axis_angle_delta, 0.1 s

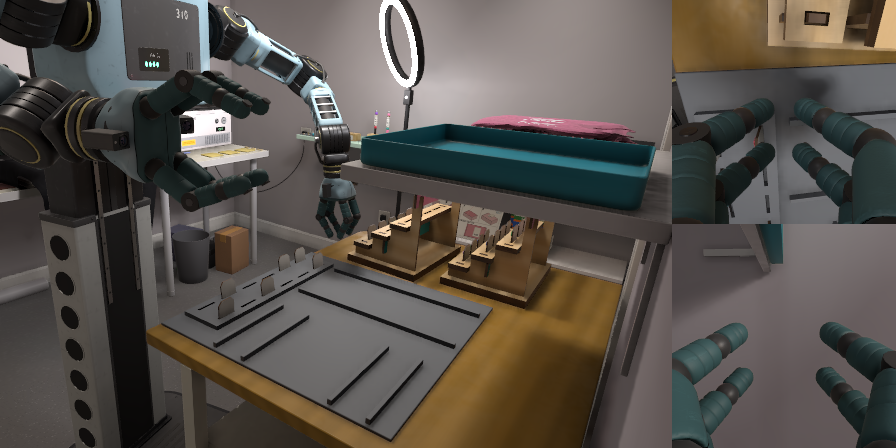R 552 -389 403, 99 14 -1, 1 0 100, 48, tips 18 -32 131, 19 32 131, -19 32 131, -19 -32 131. L 381 264 97, 12 -1 -99, 97 -21 12, 12, tips 19 14 131, 19 -14 131, -19 -14 131, -19 14 131. Base. Camera 785 -735 470, -36 88 -31, 92 40 5

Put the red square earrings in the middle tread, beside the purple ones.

right position: 0.0 0.0 0.0; rotation: 0.96 -0.22 0.15 0.1; gripper: 4.8; thumb: 0.0 0.0 0.0; index: 0.0 0.0 0.0; middle: 0.0 0.1 0.0; ring: 0.0 0.0 0.0
left position: -3.0 -4.2 -2.0; rotation: -0.47 0.11 0.87 1.4; gripper: 1.2; thumb: 0.0 0.0 0.0; index: 0.0 0.0 0.0; middle: 0.0 0.0 0.0; ring: 0.0 0.0 0.0
base: 0.0 0.0 0.0
